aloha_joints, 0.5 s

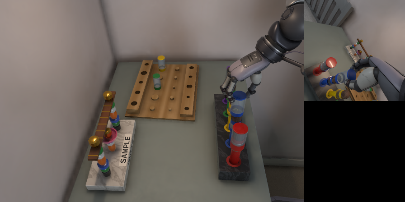R joints 145 38 60 132 -91 -59 76, 399 -13 237, 1 -4 -100, 96 27 0, 26, tips 13 20 104, 20 58 105, 6 59 105, -8 36 48. Torso joints 731. Base. Camera 475 486 687, 21 -70 -68, -98 -19 -10
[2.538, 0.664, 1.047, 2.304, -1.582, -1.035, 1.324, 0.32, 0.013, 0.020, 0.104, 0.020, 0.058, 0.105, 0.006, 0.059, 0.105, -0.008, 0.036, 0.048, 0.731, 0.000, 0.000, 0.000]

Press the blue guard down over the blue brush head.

[2.467, 0.640, 0.993, 2.357, -1.745, -1.002, 1.448, 0.13, 0.015, 0.042, 0.097, 0.019, 0.048, 0.102, 0.004, 0.047, 0.101, -0.008, 0.036, 0.047, 0.732, 0.000, 0.000, 0.000]
